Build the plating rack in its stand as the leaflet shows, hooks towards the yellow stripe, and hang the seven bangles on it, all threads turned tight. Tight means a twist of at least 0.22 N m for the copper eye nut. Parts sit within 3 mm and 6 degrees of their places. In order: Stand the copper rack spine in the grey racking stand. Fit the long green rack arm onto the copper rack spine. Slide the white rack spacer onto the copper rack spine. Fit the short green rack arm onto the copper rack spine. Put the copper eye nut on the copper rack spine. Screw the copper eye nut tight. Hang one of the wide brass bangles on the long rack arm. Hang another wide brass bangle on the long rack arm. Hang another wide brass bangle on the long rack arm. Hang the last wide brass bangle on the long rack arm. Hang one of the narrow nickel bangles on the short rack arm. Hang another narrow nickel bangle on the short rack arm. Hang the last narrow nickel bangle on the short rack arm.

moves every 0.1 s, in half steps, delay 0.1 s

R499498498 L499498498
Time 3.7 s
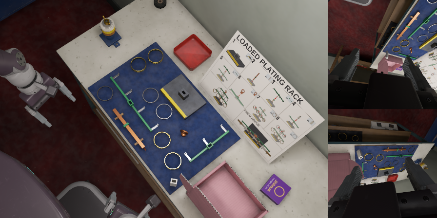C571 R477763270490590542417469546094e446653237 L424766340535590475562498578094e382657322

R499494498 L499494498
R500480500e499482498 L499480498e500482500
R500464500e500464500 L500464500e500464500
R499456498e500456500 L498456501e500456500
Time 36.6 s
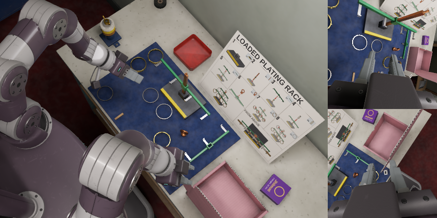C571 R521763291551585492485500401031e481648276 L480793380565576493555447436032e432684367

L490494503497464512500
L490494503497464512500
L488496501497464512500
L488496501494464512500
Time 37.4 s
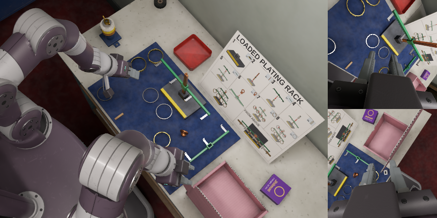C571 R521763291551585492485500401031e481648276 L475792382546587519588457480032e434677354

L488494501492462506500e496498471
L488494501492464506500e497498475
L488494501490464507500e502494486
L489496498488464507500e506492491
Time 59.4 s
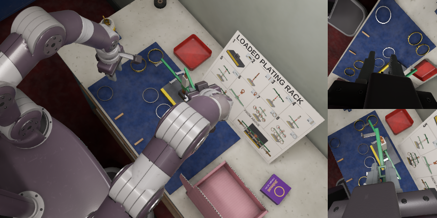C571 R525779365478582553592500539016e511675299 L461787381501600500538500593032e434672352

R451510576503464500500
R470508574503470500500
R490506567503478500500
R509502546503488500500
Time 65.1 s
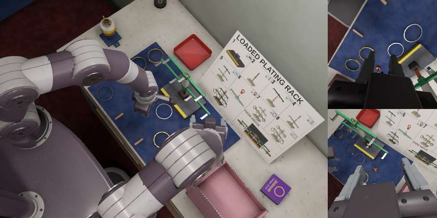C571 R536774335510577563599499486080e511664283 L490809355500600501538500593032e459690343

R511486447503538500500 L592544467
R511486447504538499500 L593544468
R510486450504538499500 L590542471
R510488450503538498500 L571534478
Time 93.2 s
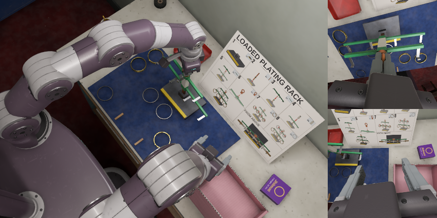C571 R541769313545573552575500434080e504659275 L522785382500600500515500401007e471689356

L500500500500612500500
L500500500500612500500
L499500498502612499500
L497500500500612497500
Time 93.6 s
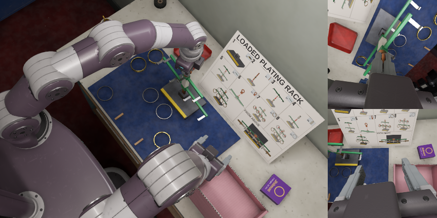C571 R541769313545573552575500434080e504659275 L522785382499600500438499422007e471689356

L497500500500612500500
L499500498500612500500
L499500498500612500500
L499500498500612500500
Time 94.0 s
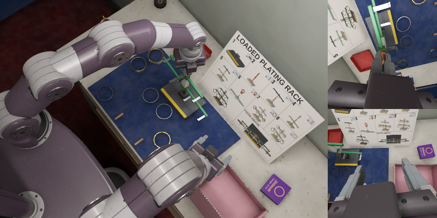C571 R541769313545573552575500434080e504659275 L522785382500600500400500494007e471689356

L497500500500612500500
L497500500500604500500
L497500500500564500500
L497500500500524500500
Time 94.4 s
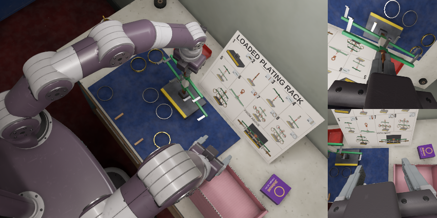C571 R541769313545573552575500434080e504659275 L522785382500600500427500568007e471689356

hold
hold
L497500500500498500539
hold
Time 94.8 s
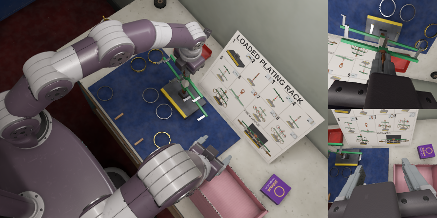C571 R541769313545573552575500434080e504659275 L522785383500600500435500576007e471689356

hold
L499498498
L499498498500492500500
L499498498500454500500
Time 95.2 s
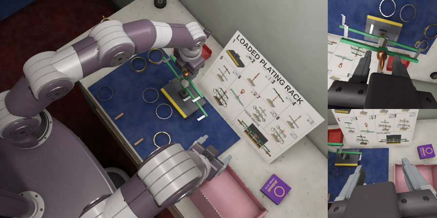C571 R541769313545573552575500434080e504659275 L522785383500600500434500575046e471689356

L497498500500412500500
L497498500500392500500
L497498500502388499500
L498498497502388499500
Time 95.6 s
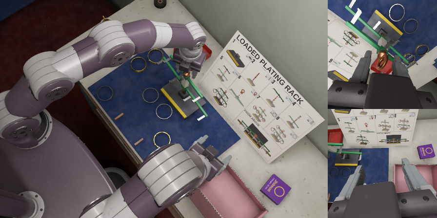C571 R541769313545573552575500434080e504659275 L522785383500600500405500531046e471689356

L498498497500390500500
L497498500500390500500
L498498501500388500500
L497498500499388498500
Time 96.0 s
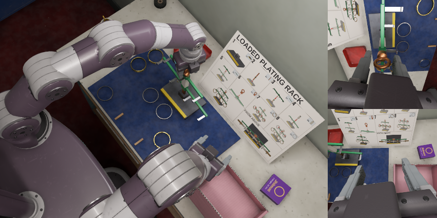C571 R541769313545573552575500434080e504659275 L522785382500600500413500450046e471689355

L497498500499388498500
L497498500500388500500
L499498498500390500500
L499498498500390500500
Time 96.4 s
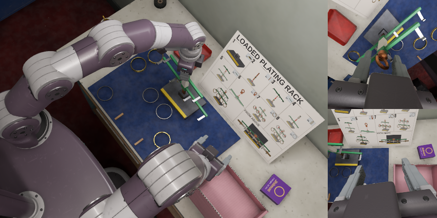C571 R541769313545573552575500434080e504659275 L522785383500600500479500402046e471689356

L499498498500388500500
L497498500500388500500
L496498498499390498500
L496498498499390498500
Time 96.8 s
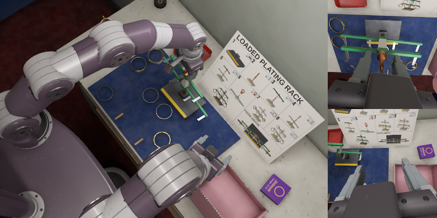C571 R541769313545573552575500434080e504659275 L522785383500600500558500419046e471689356

L497498500500388500500
L497498500500388500500
L499498498500388500500
L499498498500390500500
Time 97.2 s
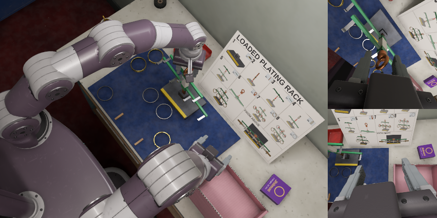C571 R541769313545573552575500434080e504659275 L522785382500600500599500488046e471689356

L499498498502390499500
L497500500502388499500
L497498500499388498500
L497498500499388498500
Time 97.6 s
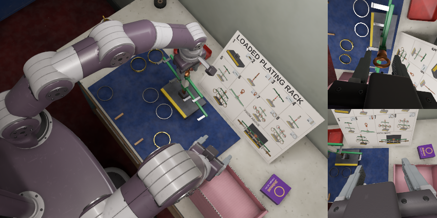C571 R541769313545573552575500434080e504659275 L522785382500600500576500565046e471689355

L497498500500390500500
L497498500500390500500
L499498498502396499500
L499498498502434499500
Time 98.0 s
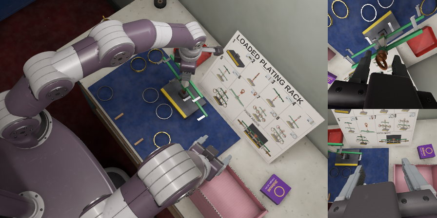C571 R541769313545573552575500434080e504659275 L522785383500600499503501600046e471689356

L498498497500476500500
L497498500
L497498500500502500460
L497498500500502500460
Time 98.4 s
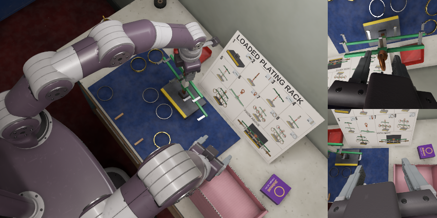C571 R541769313545573552575500434080e504659275 L522785382500600500473500596046e471689356

L499498498500500500469
hold
L497500500500508500500
L497500500500542500500
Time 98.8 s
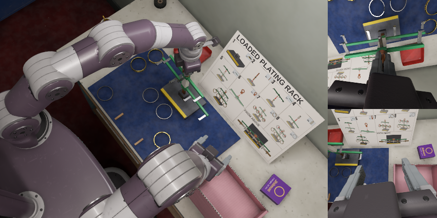C571 R541769313545573552575500434080e504659275 L522785382500600500474500596007e471689356

L497500500500580500500
L497500500500598500500
Re501500502 L497500500500600500500e499510498
L497500500500600500500
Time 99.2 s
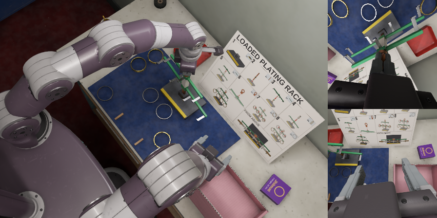C571 R541769313545573552575500434080e504659275 L522785382500600500523500597007e471689356

L497500500500602500500
L497500500500602500500
L499500498501600502500
L499500498503600500500
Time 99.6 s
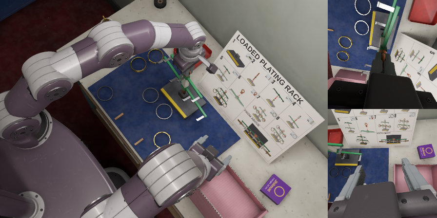C571 R541769313545573552575500434080e504659275 L522785382500600499583500555007e470690356

L497500500502602499500
L498500501500602500500
L498500501500602500500
L498500501500600500500
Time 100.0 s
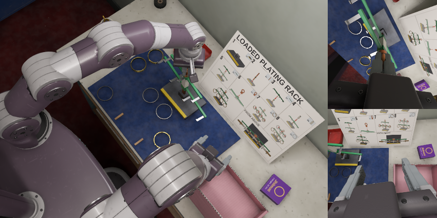C571 R541769313545573552576500434080e504659275 L522785382500600499599500483007e470690356

L497500500502600499500
L499500498502602499500
L499500498502602499500
L500500500502600499500
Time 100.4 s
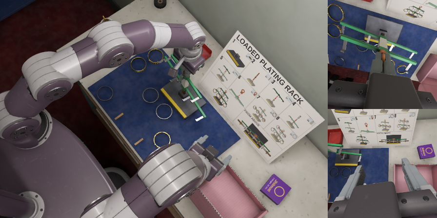C571 R541769313545573552576500434080e504659275 L522785382500600499560500420007e470690356

L500500500502600499500
L500500500502602499500
L500500500502598499500
L499500498500582500500
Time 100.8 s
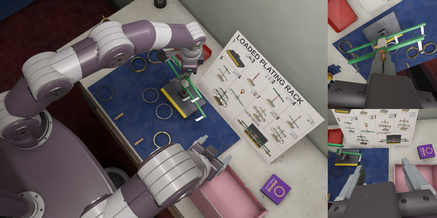C571 R541769313545573552575500434080e504659275 L522785382500600500490500401007e470690355

L499500498500566500500
L497500500500558500500
L497500500499556498500
L497500500499556498500
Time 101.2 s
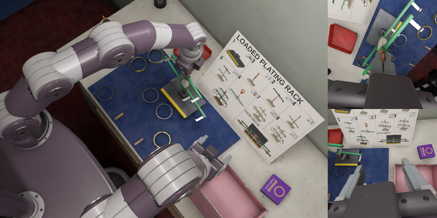C571 R541769313545573552575500434080e504659275 L522785382500600500440500420007e471690355

L499500498500554500500
L499500498500534500500
hold
hold
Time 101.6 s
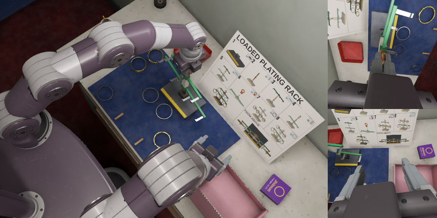C571 R541769313545573552575500434080e504659275 L522785382500600500417500445007e471690355

L497500500500520500500
L497500500500534500500
L497500500500526500500
hold
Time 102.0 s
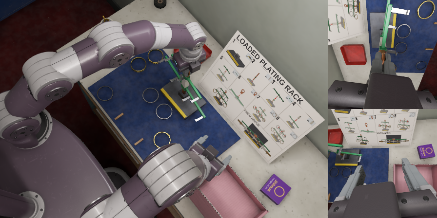C571 R541769313545573552575500434080e504659275 L522785382500600500411500455007e471690355

hold
L497500500500486500500
L497500500498472501500
L501500502496478505500
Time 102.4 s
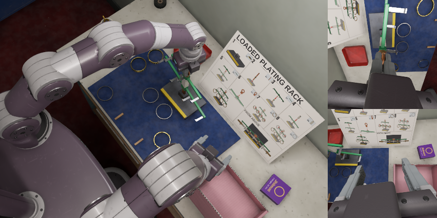C571 R541769313545573552575500434080e504659275 L522785382500600500411500455007e470690355

L505500504495490506500
L502500503
Re500500500 Le506500505
L494500495502498499500
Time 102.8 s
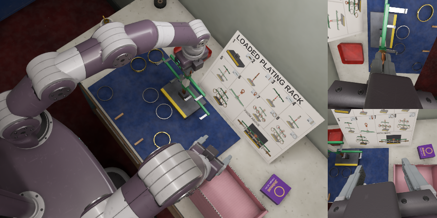C571 R541769313545573552575500434080e504659275 L523785383497600498415496447007e472692357

L490500493502498496500
L490500493
L494500495500500500500
hold
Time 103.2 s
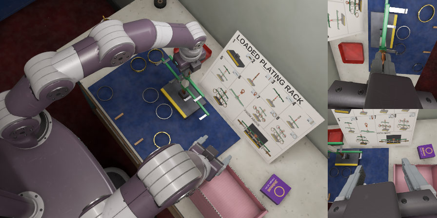C571 R541769313545573552576500434080e504659275 L522785383500600500416500446007e471689356

L496500498
hold
hold
L496500498498496501500
L495500496498494501500
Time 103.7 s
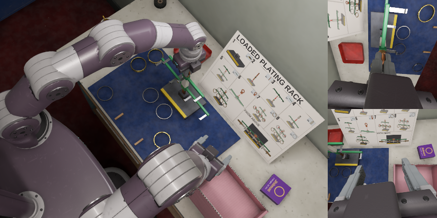C571 R541769313545573552575500434080e504659275 L522785382500600500415500447007e471689356

hold
hold
L496500498
hold
R496494498 L496500498498500501527
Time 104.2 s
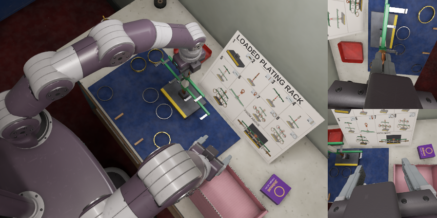C571 R541769313545573552575500434080e504659275 L522785382500600500417500444007e471688356

R486478491
R476460481
R464440472e434452451
R459430468e413448435 L497492500
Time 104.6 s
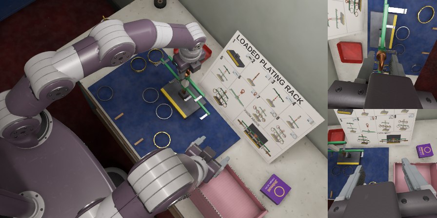C571 R538763310545573552575500434080e500655272 L521786382499600499417499444034e471688356

R464438472e419458441 L497468500502500499500
R475454479e441474457 L494446502504498495540
R484476489e469486478 L480450510505488494540
L461472521506478495540
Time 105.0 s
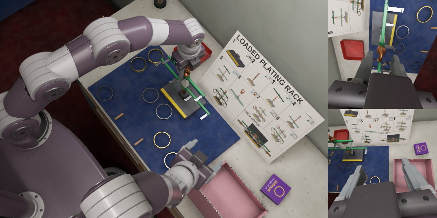C571 R531752305545573552575500434080e484646260 L520778383502600501418502443055e469684355

R498498501 L444502532508468497510
L433528534508464497500
L429538535506462495500
L428538533505462496500
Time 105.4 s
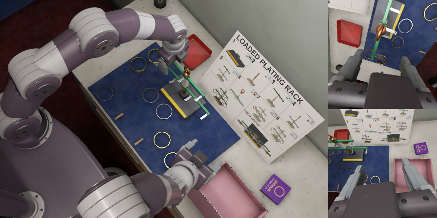C571 R531752305545573552576500434080e483646259 L509781389504600507434508426080e462678356

L428538533506462498500
L429540535508462497500
L429540535508462497500
L427540536508462497500
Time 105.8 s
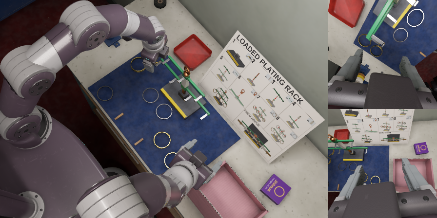C571 R531752305545573552576500434080e482646259 L494789397504599512458513410080e457679361

L427540536508462497500
L431540534506462495500
L439540532505462494500
L451540531504464492500
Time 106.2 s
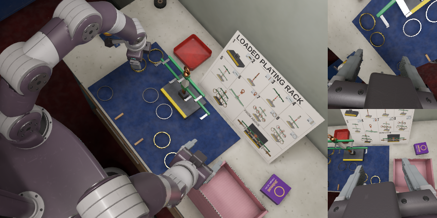C571 R531752305545573552576500435080e482646259 L479799405503598517486517403080e452682367

L469540528502466486500
L483538525501468482500
L495530521503474483500
L501524514501482484500
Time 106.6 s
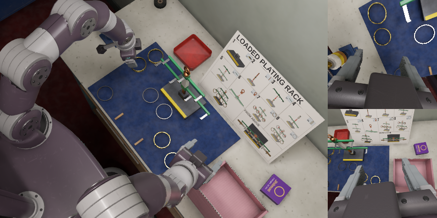C571 R531752305545573552576500434080e483646259 L473807411509598519512518402080e448689373

L504520509501484484500
Re501500502 L507518510501484484500e494522509
Re502500503 L511520512500484483500e477542485
L514522512500484480500
